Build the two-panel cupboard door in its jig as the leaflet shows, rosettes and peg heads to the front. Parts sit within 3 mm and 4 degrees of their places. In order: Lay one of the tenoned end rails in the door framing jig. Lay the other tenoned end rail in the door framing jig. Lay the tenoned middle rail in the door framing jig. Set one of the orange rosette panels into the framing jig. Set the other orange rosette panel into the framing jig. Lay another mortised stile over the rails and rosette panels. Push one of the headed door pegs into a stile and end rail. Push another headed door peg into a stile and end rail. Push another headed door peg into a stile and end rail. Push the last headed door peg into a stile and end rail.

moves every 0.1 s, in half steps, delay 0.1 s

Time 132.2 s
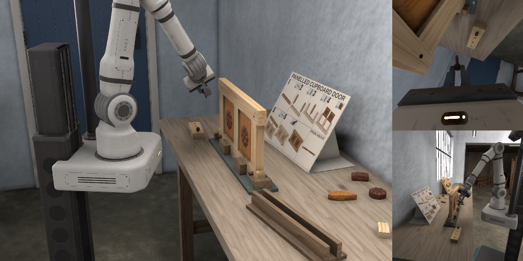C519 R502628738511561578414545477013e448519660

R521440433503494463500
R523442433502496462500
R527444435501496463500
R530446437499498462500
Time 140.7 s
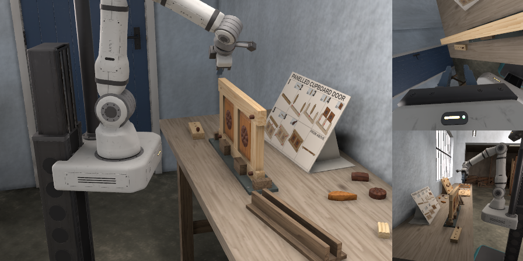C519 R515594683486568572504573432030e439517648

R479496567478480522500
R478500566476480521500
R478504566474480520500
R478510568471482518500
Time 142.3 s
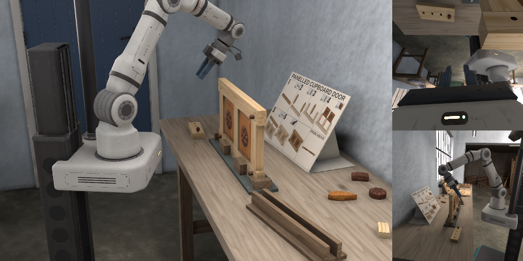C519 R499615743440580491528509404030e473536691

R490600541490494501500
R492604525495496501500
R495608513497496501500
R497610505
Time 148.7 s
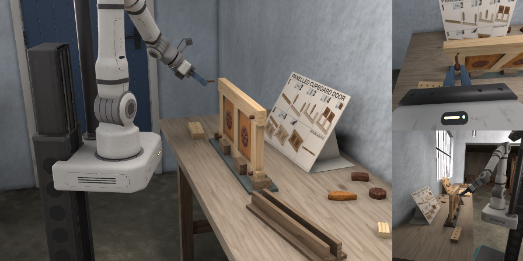C519 R507618726575564517523499403013e433517655

hold
R500500500
hold
hold
R503512499502500501500
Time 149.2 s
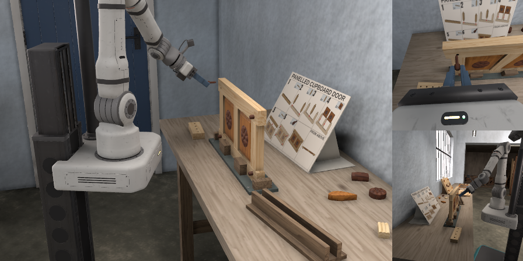C519 R508619726575564517523499403013e434517656

R505526499
R505532499
R507528500503502499500
R507518500
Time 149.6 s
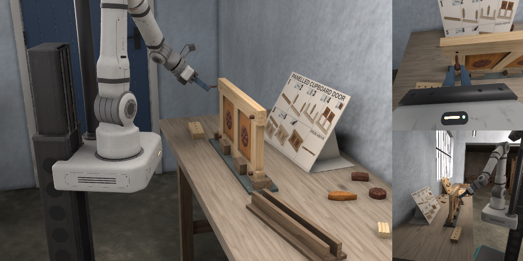C519 R509624726574564518523500403013e436517659

R509508501
R511502502
R514498504
R518498506
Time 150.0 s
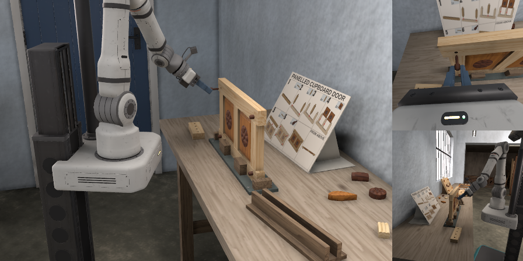C519 R511626726575564518523501403013e438518662

R520498505499500502500
R520498505498500503500
R520498505499500506500
R519498504
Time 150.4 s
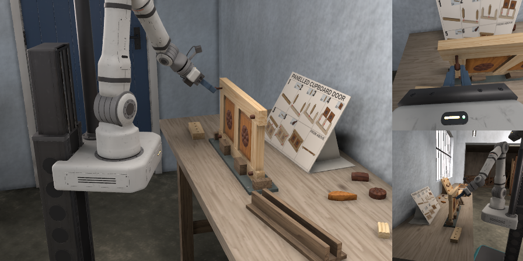C519 R515625727574565517523501403013e439518663

R515500502500500504500
R511500502
hold
hold
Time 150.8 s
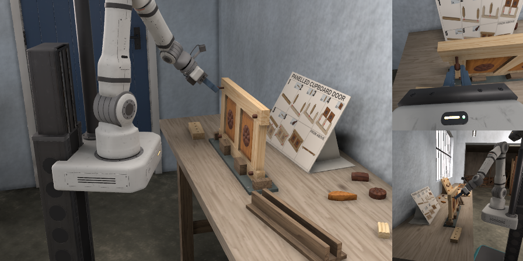C519 R516625727572567517523501403013e440518663

hold
R512502503
R520502505
R528502507
R533502508
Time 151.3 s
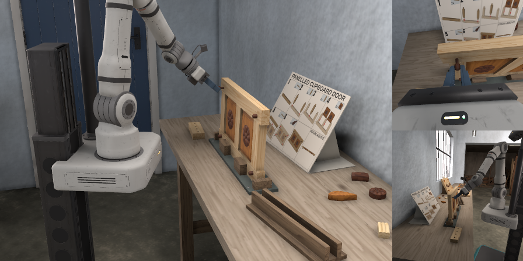C519 R518625728572568517522501403013e441519664

R533500508
R529500506
hold
R517500503
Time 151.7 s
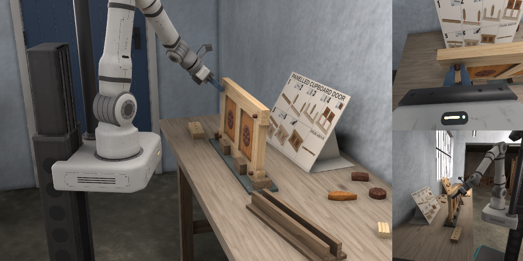C519 R522625729571568517523501403013e443519666

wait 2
R517500503
R519500504
R520500505
hold
R520500505
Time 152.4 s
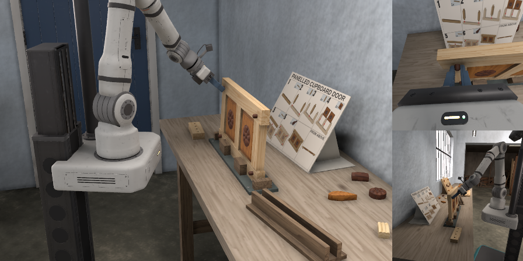C519 R522625729571568517522501403013e443519666

hold
hold
R509502501501500494500
R497502498501500491500
R486502496501500491500
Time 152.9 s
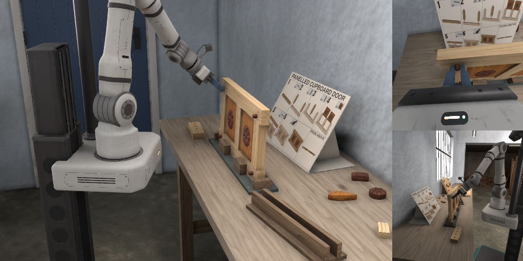C519 R522625729572567517522501403013e443519666

R478502494501500494517
R482502494
hold
R500500500
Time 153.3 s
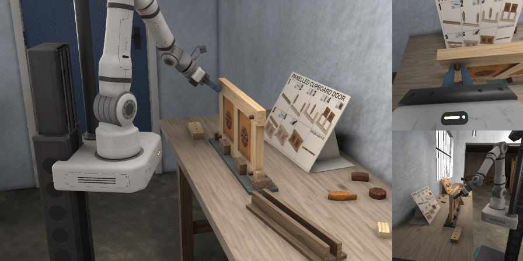C519 R519625728575564518523501403016e441519665

hold
hold
hold
hold
R483496497
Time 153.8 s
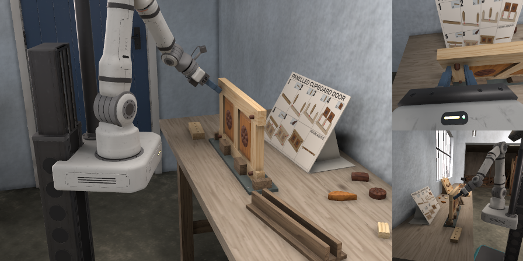C519 R519625728575564518523501403030e441519665

R465494493
R445490495
R433492503500500500540
R426494519500498500540
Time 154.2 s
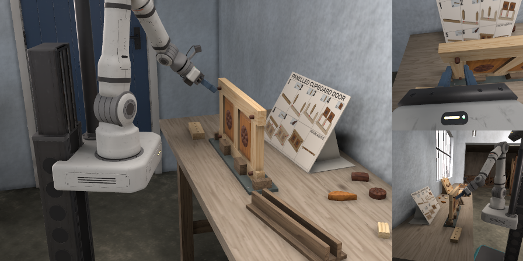C519 R512624727575564518523501403030e438518662

R422498531500498500540
R419498538500500500540
R423500540500500500540
R434500533500500500540
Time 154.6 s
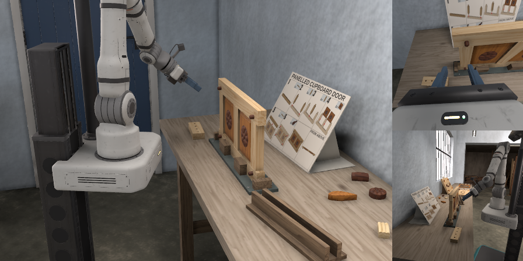C519 R497623732575564518523501403054e434518662

R450502526499500502540
R471500513499500502538
R490500506
hold
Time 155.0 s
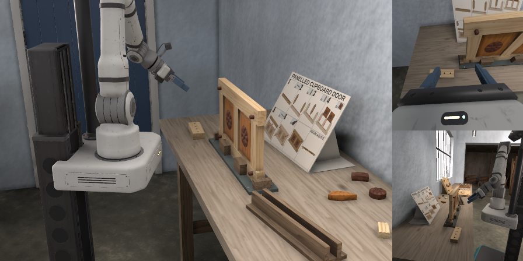C519 R486624738575564518523501403090e433518665

hold
hold
hold
hold
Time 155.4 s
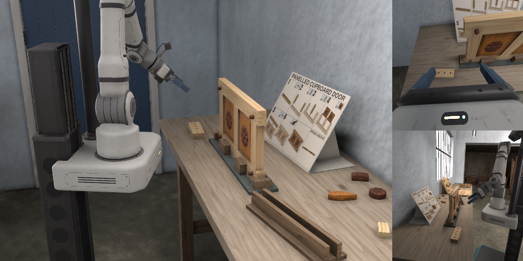C519 R486624738574564518523501403110e433518665

hold
hold
hold
hold
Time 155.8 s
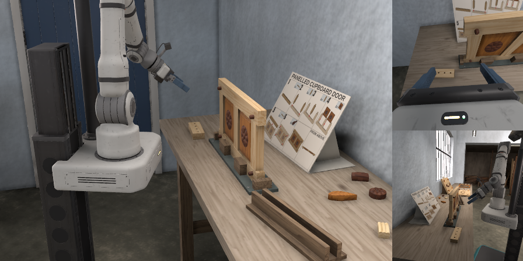C519 R486624738574564518523501403110e433518665

hold
hold
hold
hold
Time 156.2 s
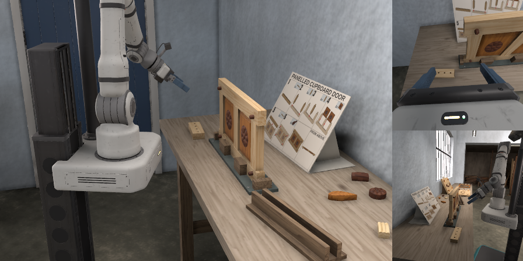C519 R486624738574564518523501403110e433518665

done
